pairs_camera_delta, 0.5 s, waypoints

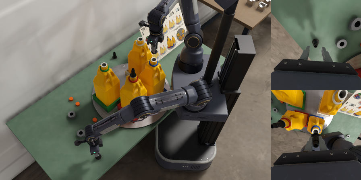R 108 -234 1599, 1 58 81, 45 -73 52, 20. L -225 351 1641, 0 58 81, -13 -81 58, 42. Base. Camera 1620, 0 -58 -81

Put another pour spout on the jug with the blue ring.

R: position x=+1 y=+33 z=+42 rotation rx=+0.0 ry=+0.0 rz=-0.1 grip=-20 | L: position x=+2 y=+35 z=+49 rotation rx=+0.0 ry=+0.1 rz=+0.0 | base forward=+0 left=+0 turn_left=+0.0
